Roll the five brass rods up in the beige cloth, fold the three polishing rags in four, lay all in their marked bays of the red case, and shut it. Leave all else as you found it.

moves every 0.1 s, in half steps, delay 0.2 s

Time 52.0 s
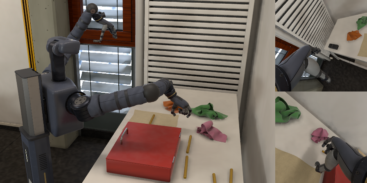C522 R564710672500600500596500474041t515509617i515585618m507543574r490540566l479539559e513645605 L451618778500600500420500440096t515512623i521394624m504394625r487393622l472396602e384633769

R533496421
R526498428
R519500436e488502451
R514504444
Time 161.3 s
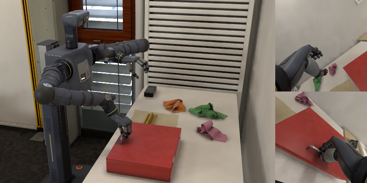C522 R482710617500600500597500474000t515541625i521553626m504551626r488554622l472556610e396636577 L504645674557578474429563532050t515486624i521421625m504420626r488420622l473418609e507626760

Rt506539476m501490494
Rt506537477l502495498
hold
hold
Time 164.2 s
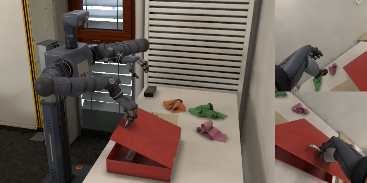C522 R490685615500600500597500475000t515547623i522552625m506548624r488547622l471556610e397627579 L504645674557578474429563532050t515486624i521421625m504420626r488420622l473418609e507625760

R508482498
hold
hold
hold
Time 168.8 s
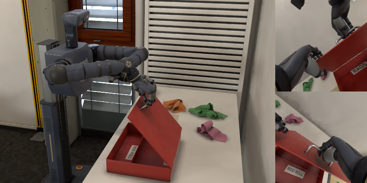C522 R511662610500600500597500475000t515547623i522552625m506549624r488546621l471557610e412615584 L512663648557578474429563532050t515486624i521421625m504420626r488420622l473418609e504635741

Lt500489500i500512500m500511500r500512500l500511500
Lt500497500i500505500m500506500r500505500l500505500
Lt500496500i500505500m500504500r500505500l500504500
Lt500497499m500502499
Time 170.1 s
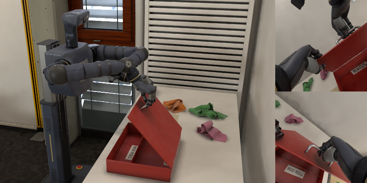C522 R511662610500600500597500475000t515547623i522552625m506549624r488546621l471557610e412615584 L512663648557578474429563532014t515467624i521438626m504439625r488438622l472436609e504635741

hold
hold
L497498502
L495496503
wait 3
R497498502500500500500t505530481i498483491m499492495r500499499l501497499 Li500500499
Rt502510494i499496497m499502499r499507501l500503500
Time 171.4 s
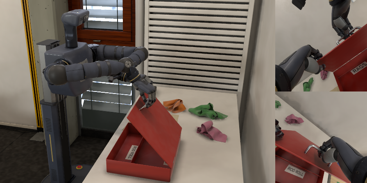C522 R510662610500600501597500475000t515542622i521557624m505555624r487556622l472563610e412616584 L511663649558577474430563532014t515468624i521439625m504439625r488438622l472436609e504635741

Rt500495500m500506500r500504499
Lt500496499
Rt500501500
Lt500495499
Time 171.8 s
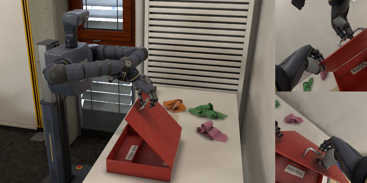C522 R510661610500600500597500474031t515523624i521569625m504569625r487569622l473571609e412615584 L511663649557578474429563532017t515471625i521439625m504439625r488438622l472436609e504635741

hold
Lt500495499
Lt500495499
Lt500495499
Lt500495499
Lt500495499
hold
R501494502 Lt500495499
R501486502
R500476500
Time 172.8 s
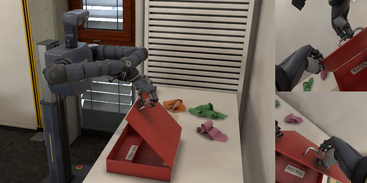C522 R511662610500600500597500475030t515524624i521569625m504569625r487570622l473572609e412615585 L511663649558577474429563532014t515468624i521439625m504439625r488438622l472436609e504635741

R500468500
R500464500
R500466500
R495468496
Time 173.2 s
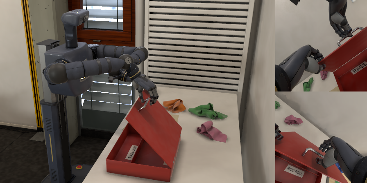C522 R511657610500600500597500475030t515524624i521569625m504569625r487570622l473572609e412614585 L511663649558577474429563532013t515467624i521439625m504439625r488438622l472436609e504635741

R489472485 Lt501497499
R476474466
R458476446
R452480440 Lt500497499
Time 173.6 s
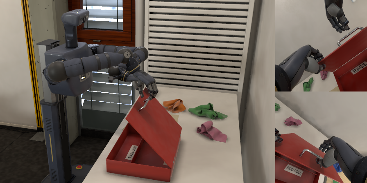C522 R509650608500600500597500475030t515524624i521569625m504569625r487570622l473572609e411612585 L512663649558577474429563532013t515467624i521439625m504439625r488438622l472436609e504635741

R459486448
R474492467
R490496487
hold
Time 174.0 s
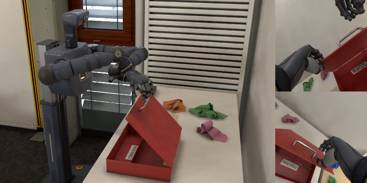C522 R500645597500600500597500474030t515524624i521569625m504569625r487570622l473572609e401615582 L511663649558577474430563532014t515468624i521439625m504439625r488438622l472436609e504635741

hold
hold
R488502500
R475500501
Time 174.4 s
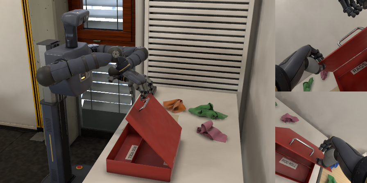C522 R499645595500600500597500475030t515524624i521569625m504569625r487570622l473572609e399616581 L511663649558577474429563532014t515468624i521439625m504439625r488438622l472436609e504635741

R460498502e463506496 L502496499
R448500502 L504494500t500497500
R446502503 L506492499
R451508503 L512490498501500502500
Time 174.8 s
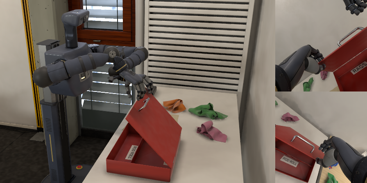C522 R494645595500600500597500474030t515524624i521569625m504569625r487570622l473572609e395617581 L512663649557578474429563532014t515468624i521439625m504439625r488438622l472436609e504635741

R454526503 L527480494e501482511
R459542505 L541470491501500502500t500496499
R466550505 L550466487501500502500
R474552508 L553466488502500503500
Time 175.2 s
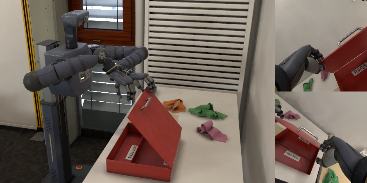C522 R482648596500600500597499474030t515524624i521569625m504569625r487570622l473572609e385622579 L515660648557578474429562533014t515468625i521439625m504439625r488438622l472436609e505633742

R482552513e476520498 L557470486
R486552512e481516499 L558472485499500503500t500497499
R489550513e484514500 L559474487500500504500
R491548512 L561478486t500498499
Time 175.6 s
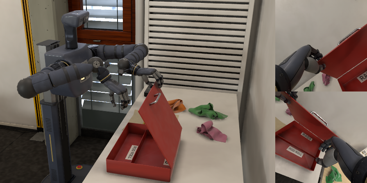C522 R476659598500600500597500474030t515524624i521569625m504569625r487570622l473572609e378629578 L526653645555580475428561533013t515467625i521439625m504439625r488438622l472436609e505630743

R494544513 L562480483501500502500
R495542515 L560484484501500502500e496492489
R496542521 L561486486501502502500t499500500e496492489
R498540524 L561490486501502502500t500501500e495494487
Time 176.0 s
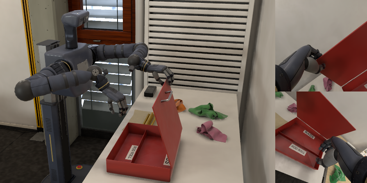C522 R474670600500600500597500474030t515524624i521569625m504569625r487570622l473572609e375632578 L539648641553581476426558534012t515466624i521439625m504439625r488438622l472436609e504629742

R501536525 L558494488499500503500
R501530527 L553496488499500503500t500501500
R503524526 L547500489501500502500t500501500
R504520523 L541500488501500502500t500501501
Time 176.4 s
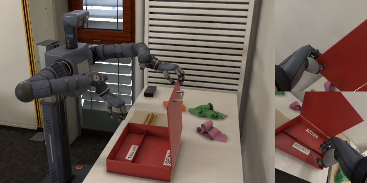C522 R473678605500600500597500474030t515524624i521569625m504569625r487570622l473572609e376633578 L552645638551583477425556535012t515466624i521439625m504439625r488438622l472436609e503627739

R503516521 L536500491
R502512520 L530502492500500500500i500499500r500502500l500502500
R503508517 L527502494500500500500t501495498i500502499m500501499r500505500l500505500
R503506517 L524502493t501491497i500504499m500502499
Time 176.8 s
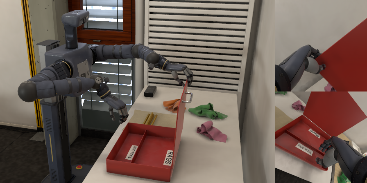C522 R474683610500600500597500474030t515524624i521569625m504569625r487570622l473572609e379632578 L562646635549584477424554535014t515468624i521438625m504439625r488438622l472436609e501629734

R502504515 L522502494500500500500t501494498i500504499
R500502512 L520502495501500502500t500493498i500504499m500502500
R500502509 L514502497t501489496i499507498m500502499
L508502498
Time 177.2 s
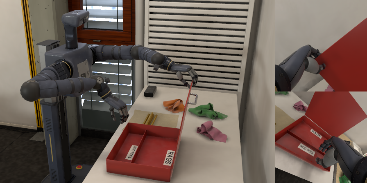C522 R475685614500600500597500475030t515524624i521569625m504569625r487570622l473572609e382632578 L568646634549584478423554535012t515466624i521438625m504440624r488443622l472441609e500629730

R499500503 Lt500490497m500501500
Lt500489497i500508498
Lt501488496m500501500
hold
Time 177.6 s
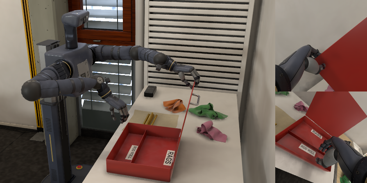C522 R475685615500600500597500475030t515524624i521569625m504569625r487570622l473572609e383631578 L570647633548585478423552536011t515466623i521438625m504442624r488443622l472441609e499630728

Lt500490497i500506499
Lt500492498m500499500
L502500499i500506499
L503502498t499494499i500505499
Lt499495499m500499501
Lt499496499i500504499m500499501
Lt499498499
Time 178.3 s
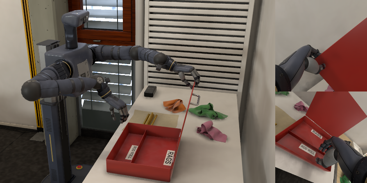C522 R475685615500600500597500475030t515524624i521569625m504569625r487570622l473572609e383631578 L570647633548585478423553535012t515466624i521437625m504442624r488443622l472441609e498630728

Lt499499499i500503499m500499500
Lt500499500i500502500
Lt500499500i500500501m500501500
Lt500501500i500499500m500499500r500498500l500498500
Lt500503500i500498499m500497500r500497500l500497500
Lt500504500i500498499m500495500r500495500l500497500
Lt500508500i500494499m500491500r500490500l500491500
L500498500t500511501i500489500m500488501r500488500l501488500
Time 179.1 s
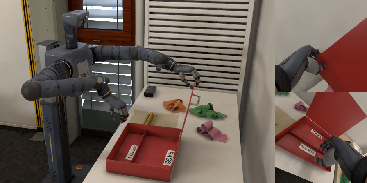C522 R475685615500600500597500475030t515524624i521569625m504569625r487570622l473572609e383631578 L570647633548585478423553535016t515468624i521434626m504440625r488442622l472439609e498630728

Li500488500r500489500l500489500
Li499491500r500492500l500491500
Li500499500m500498500l500494500
Li500505500m500499500
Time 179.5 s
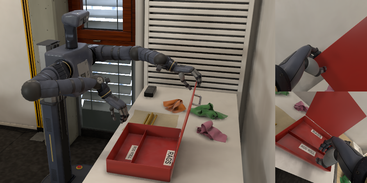C522 R475685615500600500597500474030t515524624i521569625m504569625r487570622l473572609e383631578 L570647633548585478423553536037t515478624i521423625m504428625r487430622l472428609e498630728

Ll500499500
Ll500501500
hold
Li500502500
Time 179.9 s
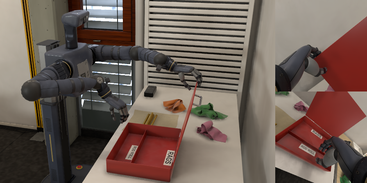C522 R475685615500600500597500474030t515524624i521569625m504569625r487570622l473572609e383631578 L570647633548585478423553536040t515480625i521424625m504426625r487425622l472422609e498630728

hold
Li500503500
hold
hold
Li499502500
hold
L498500501
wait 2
R501500502t500497500i500503500m500503500r500503500l500503500 L501488502
Rt500495500i500505500m500505500r500505500l500505500 L501474502i501501500
R500502504 L500462500
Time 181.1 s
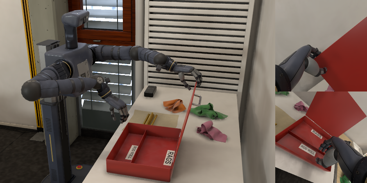C522 R475685615500600500597500475030t515524624i521569625m504569625r487570622l473572609e383631578 L570647633548585478423553535039t515481625i520426625m504426625r487425622l472423609e498630728

R500502509 L500456500i501500500
R501502513 L500456500e491474492
R502504515 L500464500i500499500e491474492
R503506517 L499472503501500502500
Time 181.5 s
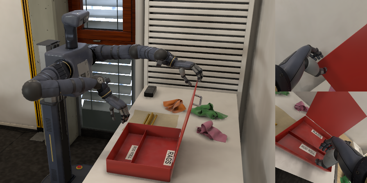C522 R475685616500600500597500474039t515520624i521574625m504574625r487575622l473577609e384631578 L571640633548585478423553535039t515481625i521427626m504426625r487425622l472423609e497627726

R504504519 L494482510502498503500
R505504525 L484486532501498506500
R506506531 L470488556502498508500
R507506537e537484504 L458490575503496510500
